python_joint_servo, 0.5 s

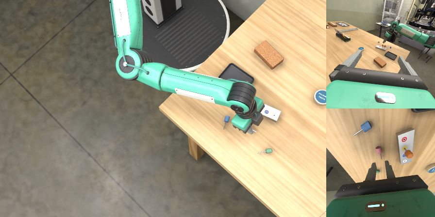R joints 65 35 -54 73 -120 85 -165, 775 -287 57, 30 10 -95, -23 97 3, 26. L joints 20 14 -2 141 -126 80 -9, 500 117 241, 64 -74 -21, -76 -65 -3, 110. Torso joints 601. Camera 935 -666 1349, -30 14 -94, 64 77 -9
right.servo_j([1.140, 0.604, -0.934, 1.272, -2.090, 1.491, -2.875])
right.gripper.move(0.026)
left.servo_j([0.345, 0.238, -0.032, 2.468, -2.198, 1.394, -0.154])
left.gripper.move(0.110)
torso.move(0.601)

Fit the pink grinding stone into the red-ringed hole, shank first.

right.servo_j([1.131, 0.582, -0.931, 1.240, -2.102, 1.493, -2.961])
left.servo_j([0.343, 0.238, -0.031, 2.468, -2.197, 1.393, -0.155])
